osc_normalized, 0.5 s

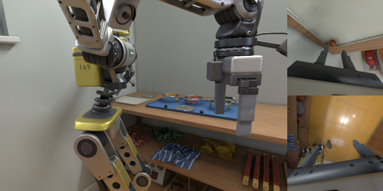R 376 -413 212, 0 0 -100, 0 -100 0, 110. L -133 605 70, -55 -15 -82, 26 -96 0, 43. Base. Camera 239 -756 332, -10 97 -20, 99 10 -4

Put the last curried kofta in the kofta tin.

[0.000, 0.000, 0.000, 0.000, 0.000, 0.000, -1.00, -0.153, 0.027, -0.020, -0.009, 0.035, 0.005, 0.22, 0.000, 0.000, 0.000]
